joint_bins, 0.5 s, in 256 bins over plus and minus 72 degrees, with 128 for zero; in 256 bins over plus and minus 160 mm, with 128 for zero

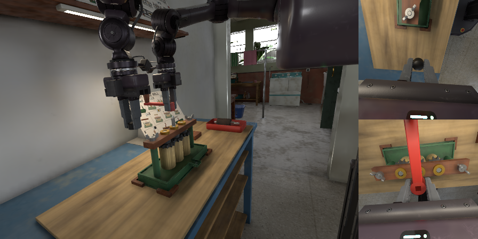R joints 104 8 -109 87 -73 16 171, 477 14 256, -2 0 -100, -4 -100 0, 29. L joints 113 50 -119 111 -74 10 57, 451 234 259, 0 -1 -100, -100 3 0, 22. Torso joints 863. Base. Camera 119 543 376, 51 -82 -26, -86 -50 -8

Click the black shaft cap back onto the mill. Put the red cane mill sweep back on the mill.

126 127 127 127 128 127 130 0 128 128 128 128 128 128 128 0 128 128 128 128
